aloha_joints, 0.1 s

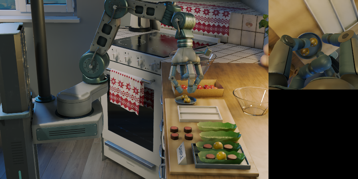R joints -52 73 16 92 37 61 127, 492 -125 75, -1 -31 -95, -100 4 0, 28, tips 0 -22 158, 39 0 158, 0 25 158, 23 0 98. Torso joints 529. Base. Camera 14 -1456 566, 19 92 -33, 98 -20 0
[-0.913, 1.275, 0.274, 1.613, 0.652, 1.063, 2.214, 0.17, 0.000, -0.022, 0.158, 0.039, 0.000, 0.158, 0.000, 0.025, 0.158, 0.023, 0.000, 0.098, 0.529, 0.000, 0.000, 0.000]

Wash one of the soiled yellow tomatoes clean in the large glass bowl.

[-0.987, 1.394, 0.344, 1.605, 0.567, 1.002, 2.263, 0.17, 0.000, -0.022, 0.158, 0.039, 0.000, 0.158, 0.000, 0.025, 0.158, 0.023, 0.000, 0.098, 0.530, 0.000, 0.000, 0.000]
